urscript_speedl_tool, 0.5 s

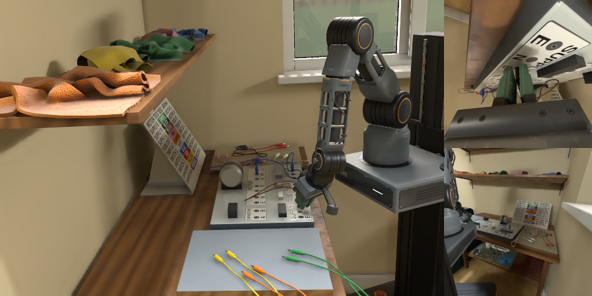R 205 617 1344, -31 83 46, -81 2 -58, 10. Base. Camera 676, -2 31 95, 100 6 0

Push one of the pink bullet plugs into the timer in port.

speedl(in_tool([0.000, 0.000, -0.015, -0.01, -0.01, 0.01]), a=5)
rq_move(188)
set_base([0.000, 0.000, 0.000])
